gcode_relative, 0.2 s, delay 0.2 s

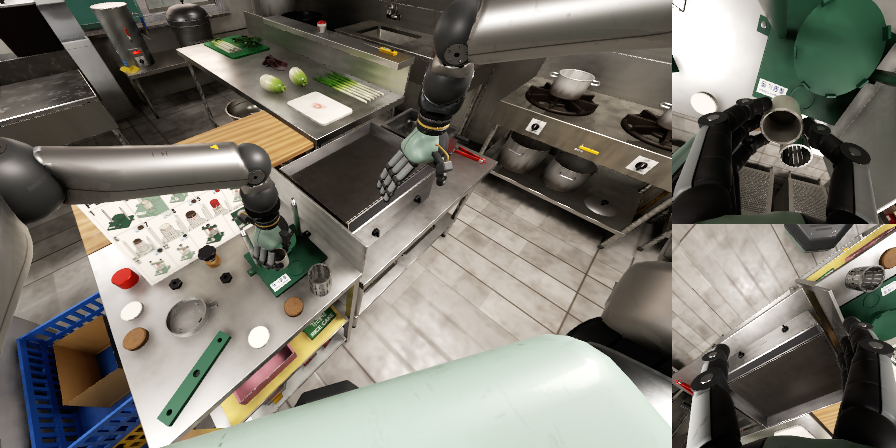R 514 -302 332, 0 0 -100, 0 100 0, 126, tips 0 -75 145, 23 74 147, 0 74 147, -23 74 147. L 520 50 141, -1 1 -100, 72 -69 -1, 42, tips 0 28 144, 23 -22 146, 0 -31 147, -23 -21 145. Base. Camera 130 -20 726, 61 -15 -78, -24 -97 0

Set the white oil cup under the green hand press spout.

T2 G91 G1 X2.5 Y-6.2 Z-23.4 A-0.1 B0.0 C-0.6 S26.7
